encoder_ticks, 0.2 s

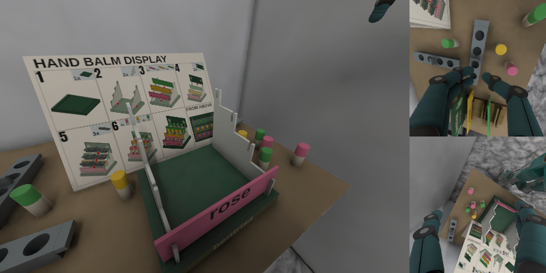R joints 100 120 -72 129 -63 95 90, 268 -400 344, 1 1 -100, -54 84 0, 126, tips 0 -75 146, 12 74 147, -12 74 147. L joints 84 78 -82 139 -110 73 -96, 362 219 160, 25 -1 -97, -97 -2 -25, 14, tips 0 16 145, 12 -15 146, -12 -15 147. Torso joints 479. Base. Head -30 33. Camera 185 -44 292, 72 -42 -55, -50 -87 0
3187,3411,1226,3518,1327,3128,3077,126,0,-75,146,12,74,147,-12,74,147,3007,2939,1116,3628,798,2876,961,14,0,16,145,12,-15,146,-12,-15,147,479,0,0,2048,1708,2426

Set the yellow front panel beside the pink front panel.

3187,3411,1226,3519,1327,3129,3078,126,0,-75,146,12,74,147,-12,74,147,2937,3072,1108,3625,724,2775,856,14,0,16,145,12,-15,147,-12,-15,147,479,0,0,2048,1708,2426
